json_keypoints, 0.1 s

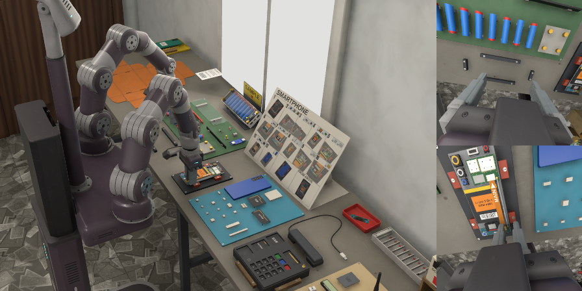R 360 37 37, 0 0 -100, 1 -100 0, 19. L 407 349 134, 0 0 -100, 0 -100 0, 94. Base. Camera -323 -1472 1354, 38 72 -58, 89 -46 0
{"right": {"points": [359.9, 37.6, 156.9, 360.0, 56.8, 36.8, 360.5, 18.1, 36.9]}, "left": {"points": [407.2, 348.5, 254.4, 407.0, 291.5, 134.4, 407.0, 405.5, 134.4]}, "base": [0.0, 0.0, 0.000]}

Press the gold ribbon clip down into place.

{"right": {"points": [359.9, 36.9, 154.0, 359.9, 55.9, 34.0, 360.4, 17.2, 34.1]}, "left": {"points": [407.3, 348.6, 254.3, 407.0, 291.7, 134.2, 407.0, 405.7, 134.3]}, "base": [0.1, 0.1, 0.000]}
